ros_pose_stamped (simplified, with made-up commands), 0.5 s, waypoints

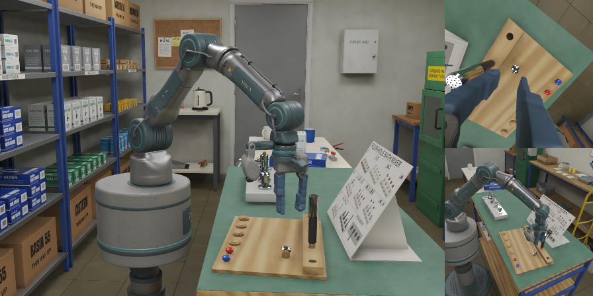R 479 -440 149, 0 1 -100, -97 -26 0, 36. Base. Camera 395 -1672 528, -6 98 -17, 100 6 0
pose: {position: {x: 0.4792, y: -0.4396, z: 0.1490}, orientation: {x: -0.793, y: 0.610, z: 0.002, w: 0.004}}
gripper: {position: 0.0361}
base: {forward: 0.0000, left: 0.0000, turn_left: 0.000}

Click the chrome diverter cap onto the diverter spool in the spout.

pose: {position: {x: 0.4756, y: -0.4366, z: 0.0339}, orientation: {x: -0.793, y: 0.610, z: -0.002, w: 0.001}}
base: {forward: 0.0001, left: -0.0001, turn_left: -0.001}
